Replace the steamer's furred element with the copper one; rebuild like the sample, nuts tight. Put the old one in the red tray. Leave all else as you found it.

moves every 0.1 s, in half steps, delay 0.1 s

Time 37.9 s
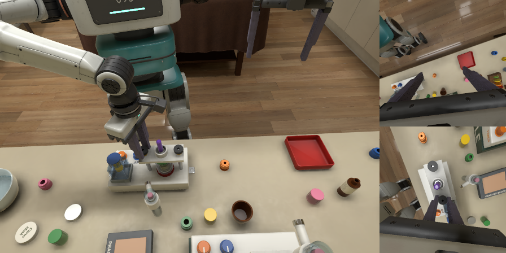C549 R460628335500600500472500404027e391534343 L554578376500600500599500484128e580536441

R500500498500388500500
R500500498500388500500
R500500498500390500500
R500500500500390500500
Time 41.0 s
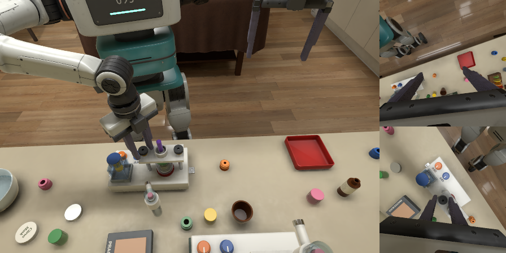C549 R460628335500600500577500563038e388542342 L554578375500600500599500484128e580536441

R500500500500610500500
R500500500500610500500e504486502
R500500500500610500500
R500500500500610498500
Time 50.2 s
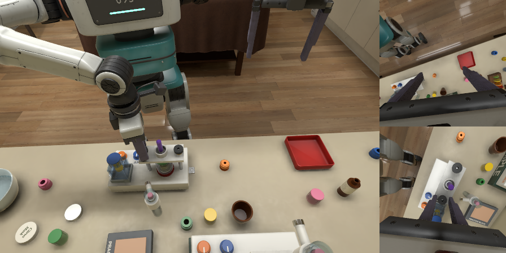C549 R460627335500600500519500402038e390536343 L554578375500600500599500484128e580536441

R500500500500610500500
R500500500500610500500e508478506
R500500500500610500500
R500500500500610500500
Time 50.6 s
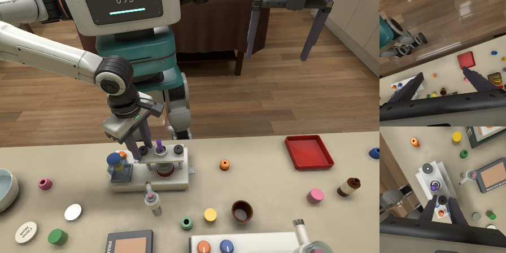C549 R460627335500600500440500420038e391533344 L554578375500600500599500484128e580536441

R500500500500610500500
R500500500500610500500
R500500500500610500500
R500500500500610502500
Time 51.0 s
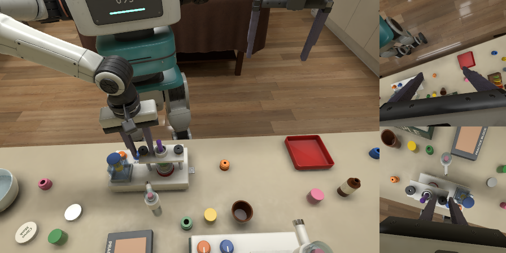C549 R460627335500600500400500491038e392529345 L554578375500600500599500484128e580536441

R500498500500610502500e518474511
R500500500500610500500
R500500500500610500500
R500500502500610500500
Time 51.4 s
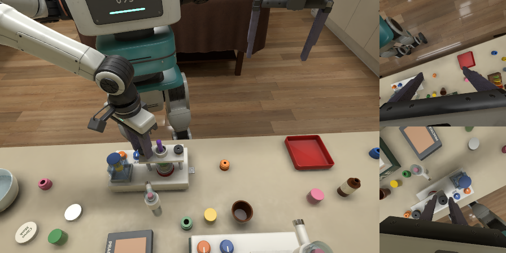C549 R460627335500600500427500568038e395524347 L554578375500600500599500484128e580536441

R500500500500602500500
R500500500500562500500
R500500498500522500500
R500500500
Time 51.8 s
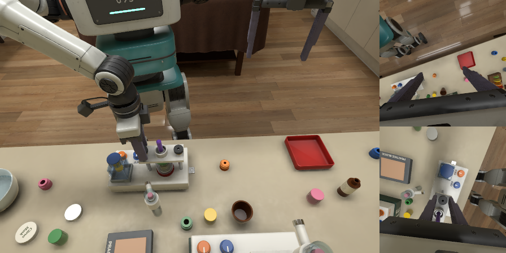C549 R460627335500600500486500599038e398520349 L554578376500600500599500484128e580536441

hold
hold
hold
R500500500500500500482
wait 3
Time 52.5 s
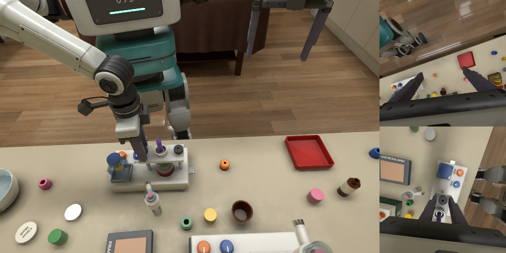C549 R460627335500600500488500599038e398520349 L554578375500600500599500484128e580536441

hold
hold
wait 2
R500500498500474500490
R500500498500430500500
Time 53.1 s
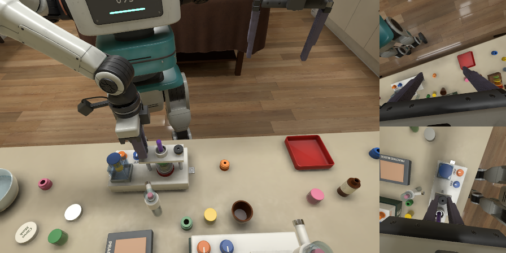C549 R460627335500600500488500599026e398520349 L554578375500600500599500484128e580536441

R500500498500400500500
R500500498500392500500
R500500498500390500500
R500500498500390500500e488514494
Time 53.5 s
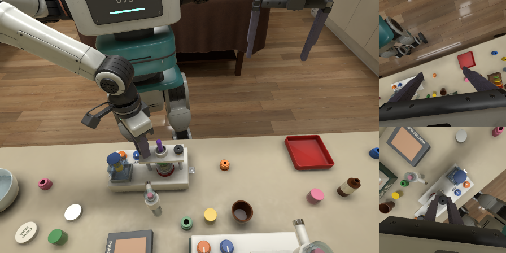C549 R460627335500600500430500571026e395524347 L554578375500600500599500484128e580536441

R500500498500390500500
R500500498500390500500
R500500498500390500500
R500500498500390500500
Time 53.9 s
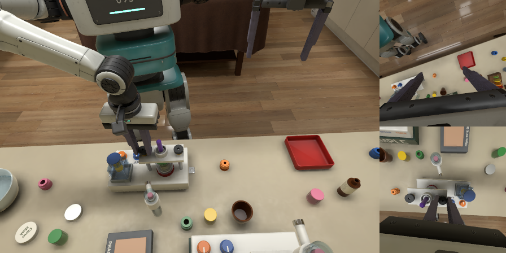C549 R460627335500600500400500496026e393528345 L554578376500600500599500484128e580536441

R500500498500390500500
R500500498500390500500
R500500498500390500500e496514496
R500500498500390500500
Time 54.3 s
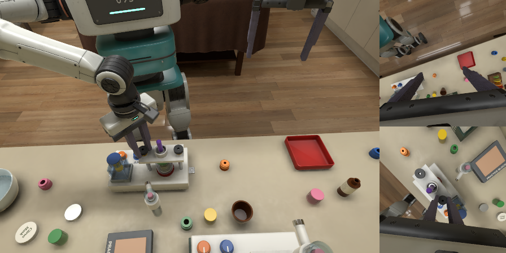C549 R460627335500600500436500423026e391533344 L554578376500600500599500484128e580536441

R500500498500390500500
R500500498500390500500
R500500498500390500500e494510498
R500500498500390500500
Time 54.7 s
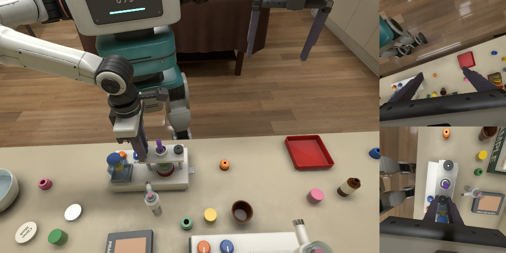C549 R460627335500600500514500401026e389537343 L554578375500600500599500484128e580536441

R500500498500390500500
R500500498500390500500
R500500498500390500500e496504500
R500500498500390500500
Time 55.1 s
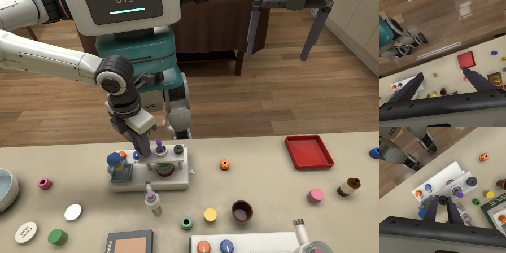C549 R460627335500600500583500444026e389539342 L554578376500600500599500484128e580536441

R500500498500390500500
R500500498500390500500
R500500498500390500500
R500500498500390500500
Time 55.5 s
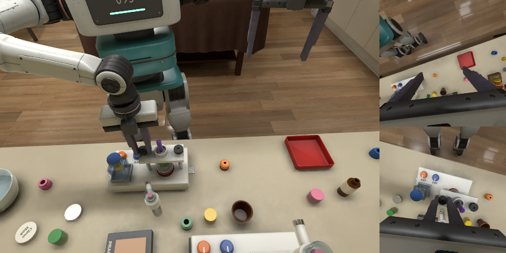C549 R460627335500600500597500523026e388541342 L554578375500600500599500484128e580536441

R500500498500390500500e498500500
R500500498500390500500
R500500498500414500500
R500500498498458500500
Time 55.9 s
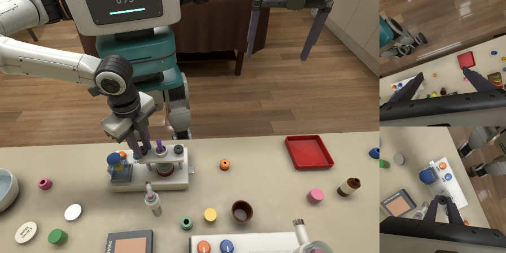C549 R460627335500600500548500588026e387543342 L554577376500600500599500484128e580536441

hold
hold
R500500498500500500512
hold
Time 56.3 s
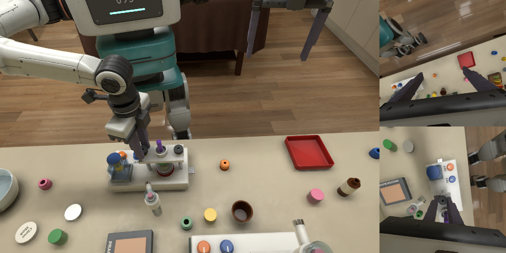C549 R460627335500600500531500595026e387543342 L554578376500600500599500484128e580536441

hold
hold
R500500502500504500500
R500500502500516500500
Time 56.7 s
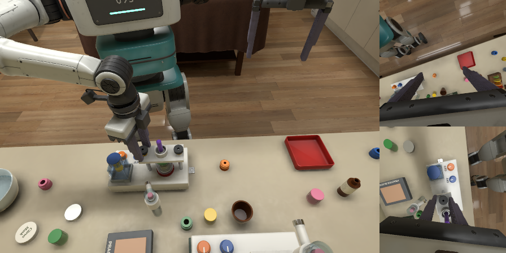C549 R460627335500600500531500595038e387543342 L554578375500600500599500484128e580536441

R500500502500532500500
R500500500500564500500
R500500500500594500500
R500500500500608500500
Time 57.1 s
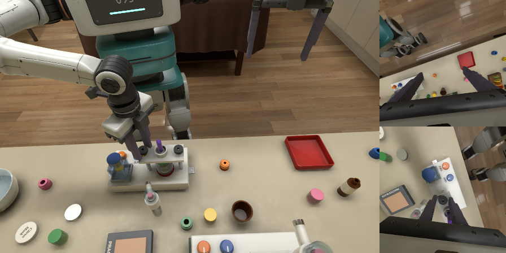C549 R460627335500600500556500583038e387543342 L554578375500600500599500484128e580536441

R502500502500610500500e504486502
R502500500500610500500
R500500500500610500500
R498500500500610500500
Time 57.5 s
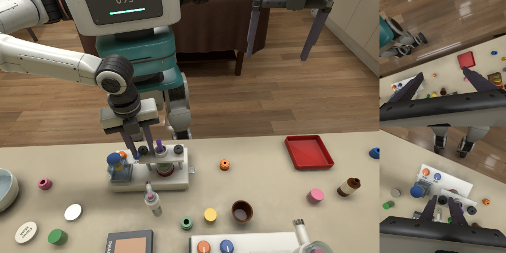C549 R461627335500600500599500516038e388541342 L554578375500600500599500484128e580536441

R500500500500610500500e502486502
R500500500500610500500
R500500500500610500500
R500500500500610500500
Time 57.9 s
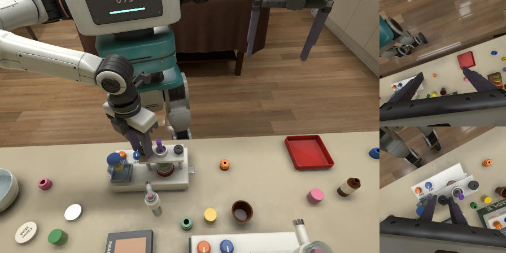C549 R460627335500600500578500437038e389538342 L554578375500600500599500484128e580536441

R500500500500610498500e504482504
R500500500500610498500
R500498500500602500500
R500500500500564500500
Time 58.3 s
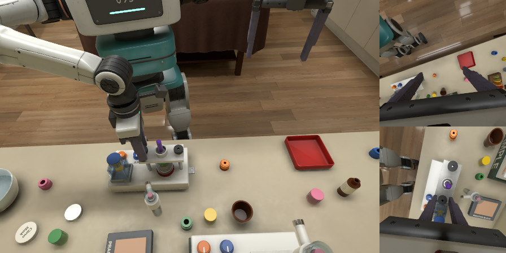C549 R460627335500600500506500400038e389535343 L554578375500600500599500484128e580536441

hold
hold
hold
R500500500500500500482
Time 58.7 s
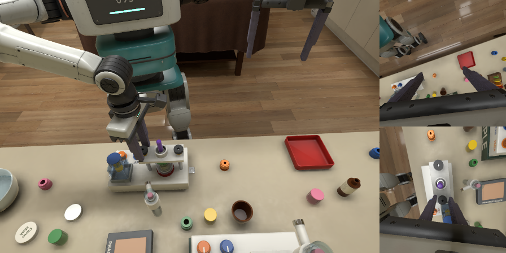C549 R460627335500600500478500403038e390535343 L554578375500600500599500484128e580536441

hold
hold
hold
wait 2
R500500498500492500500
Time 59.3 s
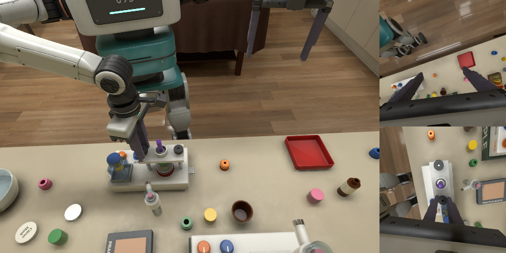C549 R460627335500600500478500403026e390535343 L554578376500600500599500484128e580536441

R500500498500480500500
R500500498500454500490
R500500498500418500500
R500498498500396500500
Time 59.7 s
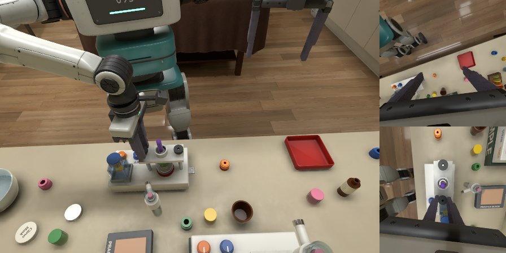C549 R460627335500600500495500400026e389536343 L554578376500600500599500484128e580536441

R500500498500390500500e498508498
R500500498500390500500
R500500500500390500500
R500498500498390500500
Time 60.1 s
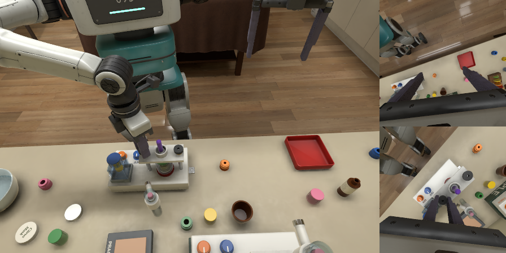C549 R460627335500600500569500428026e389538342 L554577376500600500599500484128e580536441

R500498500500390500500
R500498500500390500500
R500500500500390500500e498504500
R500500500500390500500
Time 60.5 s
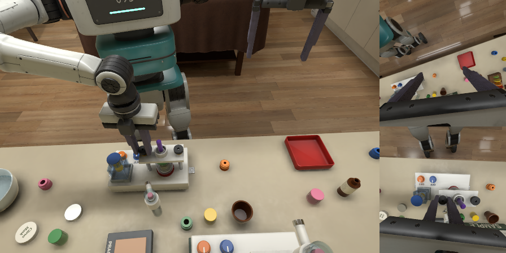C549 R460627335500600500600500502026e388541342 L554578375500600500599500484128e580536441

R500500500500390500500
R500498500500390500500
R500500500500390500500
R500500500500414500500
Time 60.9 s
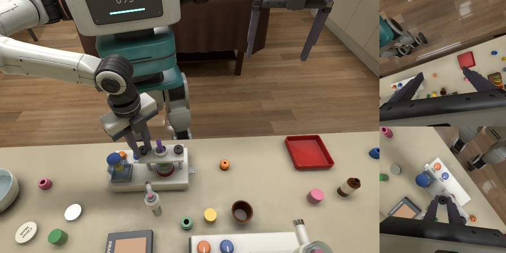C549 R460627335500600500566500576026e387543342 L554578375500600500599500484128e580536441

R500500500500460500500
R500498500500490500500
R500496500
hold
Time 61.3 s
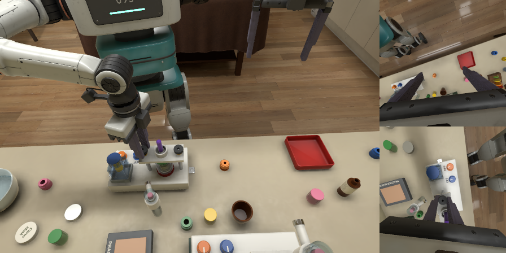C549 R460627335500600500532500595026e387544342 L554578375500600500599500484128e580536441

hold
hold
R500484500e500484502
R500468502500502500500
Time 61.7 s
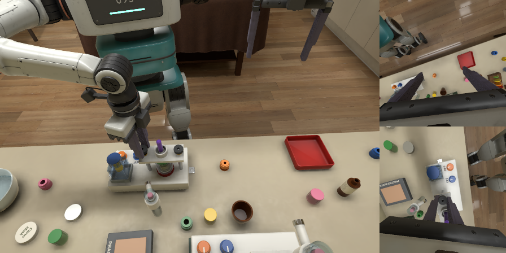C549 R460626335500600500532500595026e387544342 L554578375500600500599500484128e580536441

R504456516500516500500
R507454530500534500500
R511470542500550500500
R513498550500564500500
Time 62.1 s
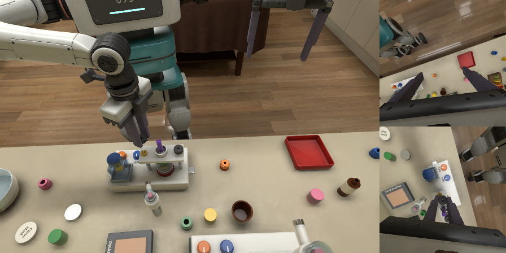C549 R461617339500600500548500588026e387538342 L554578375500600500599500484128e580536441

R511534550502574500500
R509562540502578500500e524512499
R507586530500572500500e524526497
R505598520500562500500
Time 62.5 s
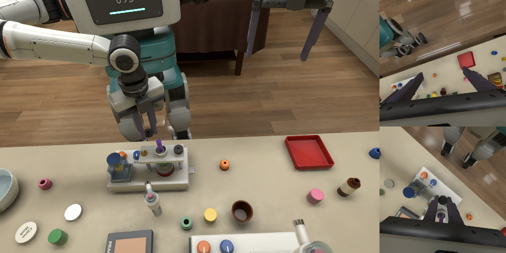C549 R464626349500600500587500549026e391538343 L554578375500600500599500484128e580536441

R502604512500546498500
R500598504500530498500
R500574502500514498500
R502548500
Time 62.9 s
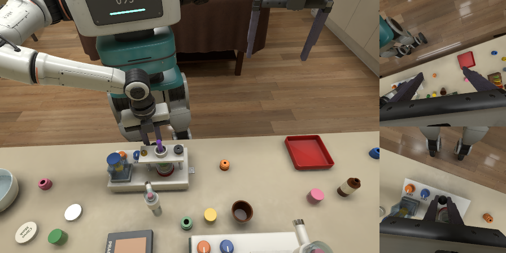C549 R464648352500600501598500521026e396549342 L554578375500600500599500484128e580536441

R500530500
R500518500500500500500
hold
hold
